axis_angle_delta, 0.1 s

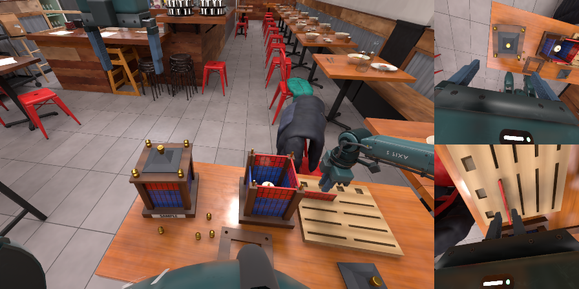R 548 -295 110, 0 1 -100, -100 0 0, 22. L 476 263 510, 0 0 -100, 0 -100 0, 110. Base. Camera 112 14 639, 74 13 -66, 17 -99 0

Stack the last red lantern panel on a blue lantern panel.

right position: 0.0 -0.1 -1.4; rotation: -0.72 -0.11 0.69 0.7
left position: 0.0 0.0 0.0
base: 0.0 0.0 0.0
